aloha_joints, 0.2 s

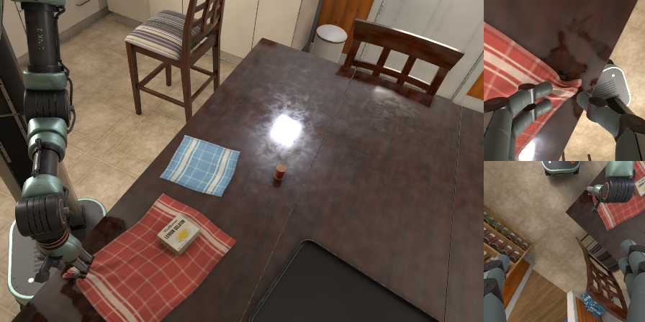R joints 109 -23 5 8 -112 -65, 624 10 1449, 0 0 -100, 0 100 0, 126, tips 0 -75 146, 12 74 147, -12 74 147. L joints 21 -9 76 -8 -100 63, 526 171 967, -3 -1 -100, -48 -88 3, 28, tips 0 23 145, 12 -22 146, -12 -22 146. Torso joints 925. Camera 989 332 1812, -59 30 -75, 34 93 11
[0.374, -0.154, 1.331, -0.132, -1.738, 1.105, 0.22, 0.000, 0.023, 0.145, 0.012, -0.022, 0.146, -0.012, -0.022, 0.146, 1.894, -0.398, 0.082, 0.132, -1.950, -1.143, 1.00, 0.000, -0.075, 0.146, 0.012, 0.074, 0.147, -0.012, 0.074, 0.147, 0.925]

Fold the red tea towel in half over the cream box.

[0.364, -0.149, 1.342, -0.120, -1.730, 0.938, 0.23, 0.000, 0.023, 0.145, 0.012, -0.022, 0.146, -0.012, -0.022, 0.146, 1.893, -0.399, 0.085, 0.131, -1.951, -1.142, 1.00, 0.000, -0.075, 0.146, 0.012, 0.074, 0.147, -0.012, 0.074, 0.147, 0.925]
